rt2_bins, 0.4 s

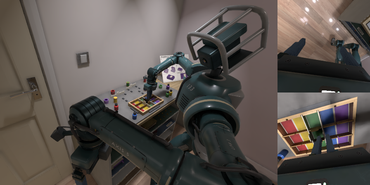R 350 -269 78, 0 0 -100, -48 -88 0, 14. L 375 450 246, 0 0 -100, 0 -100 0, 110. Base. Camera 221 643 650, 20 -84 -51, -96 -28 8

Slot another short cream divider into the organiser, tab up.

0 156 127 129 128 128 87 215 128 128 128 128 128 128 0 128 128 128
